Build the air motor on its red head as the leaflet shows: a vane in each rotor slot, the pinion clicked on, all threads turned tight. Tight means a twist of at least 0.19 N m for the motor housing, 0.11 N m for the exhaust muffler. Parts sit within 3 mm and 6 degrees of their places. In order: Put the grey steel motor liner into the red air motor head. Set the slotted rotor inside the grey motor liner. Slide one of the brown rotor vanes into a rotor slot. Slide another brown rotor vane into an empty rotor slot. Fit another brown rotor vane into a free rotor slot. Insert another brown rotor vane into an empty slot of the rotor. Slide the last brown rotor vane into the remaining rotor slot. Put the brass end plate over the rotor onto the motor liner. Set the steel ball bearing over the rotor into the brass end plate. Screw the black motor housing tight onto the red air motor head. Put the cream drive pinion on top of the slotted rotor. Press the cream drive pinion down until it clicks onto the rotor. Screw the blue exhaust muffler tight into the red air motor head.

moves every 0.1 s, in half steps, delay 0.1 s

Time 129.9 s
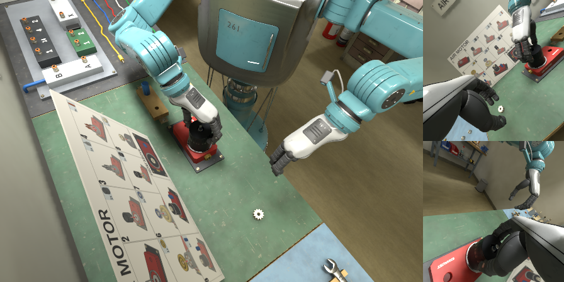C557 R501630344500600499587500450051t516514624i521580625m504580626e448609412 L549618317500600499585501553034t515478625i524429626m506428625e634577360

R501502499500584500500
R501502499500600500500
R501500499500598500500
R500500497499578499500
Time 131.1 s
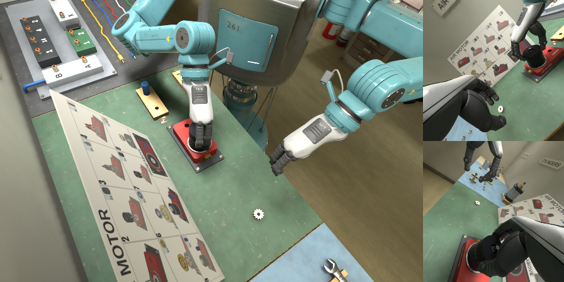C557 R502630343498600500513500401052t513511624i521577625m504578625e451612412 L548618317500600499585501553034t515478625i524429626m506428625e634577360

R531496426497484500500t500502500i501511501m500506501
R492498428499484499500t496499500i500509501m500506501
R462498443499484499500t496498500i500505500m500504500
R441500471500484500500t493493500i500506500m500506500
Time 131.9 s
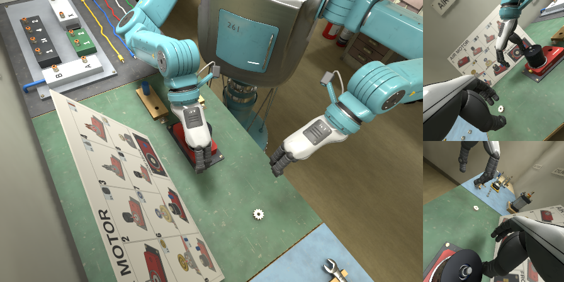C557 R497630331499600500535500406066t510507624i521588626m504588626e451609411 L548618317500600499585500553034t515478625i524429626m506428625e634577360

R537500559501486499500t504492499
R559502532503486500500t504498500
R566502506500486500500t503506501
R560498476500486500500t502508501
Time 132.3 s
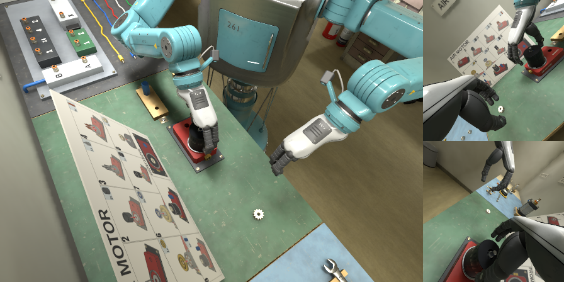C557 R504630341500600500544500410077t513496623i521588626m504588625e450611412 L549618317500600499585501553034t515478625i524429626m506428625e634577360

R542498451500486500500t501511501
R511500437500486500500t498512501
R479500437500486500500t495511501
R447502459500484500500t491506500
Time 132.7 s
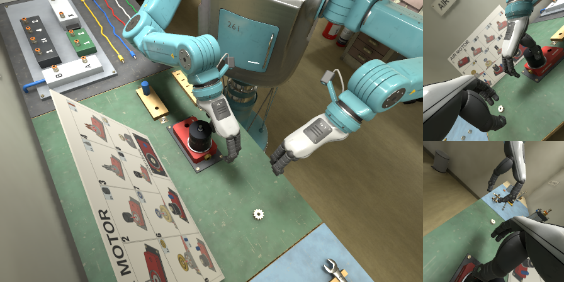C557 R513629332500600501553501415066t522507625i521588626m504588625e461606405 L549618317500600499584501554034t515478625i524429626m506428625e635577360

R432504487499484499500t491500499
R434504521499486499500t492493499
R452504549500486500500t496488500
R485504565500486500500t501487500e451522533
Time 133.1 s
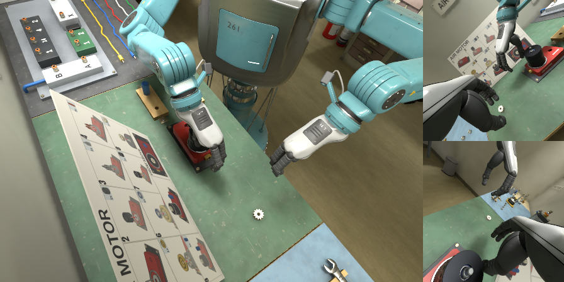C557 R501630331500600500562500422058t509515624i521588626m504588625e454607409 L548618317500600500585500553034t515478625i524429626m506428625e634577360

R516502568500486500500t505489500
R547502552500486500500t508494500
R565502527501486499500t510499501
R569502494501486499500t508503501
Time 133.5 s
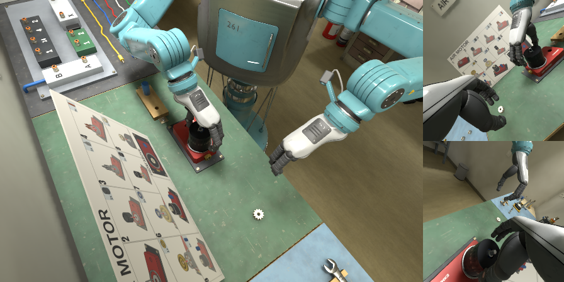C557 R506630343499600500570500429075t512498624i521588626m504588625e451610411 L548618317500600499585501553034t515478625i524429626m506428625e634576360

R559502466500486500500t504506501
R529500444500486500500t500508501
R497500436499486499500t496509500
R463502447499486499500t492506500
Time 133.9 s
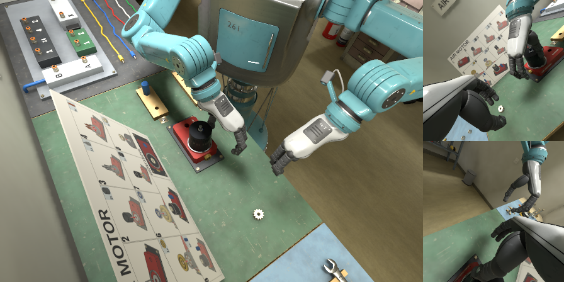C557 R516630336500600501577501436069t526504625i521588626m504588625e462605405 L549618317500600499584501553034t515478625i524429626m506428625e635576360

R441504468500484500500t490500500
R429506501499484501500t489493500
R433506534500486500500t493488499
R452506566500486500500t499485500
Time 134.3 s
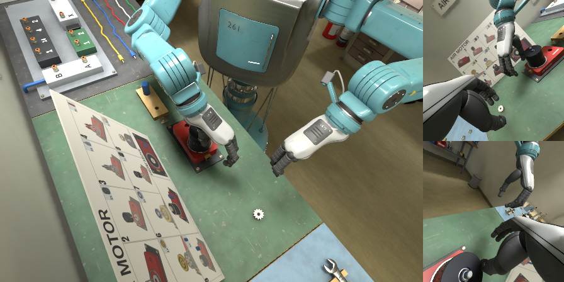C557 R506630331499600500583501445058t509515624i521588626m504588625e458604406 L549618316500600500585501553034t515478625i524429626m506428625e634576360

R474502577499488499500t504487500
R490502554501492499500t506492500
R497504520t505499500
Rt503503501
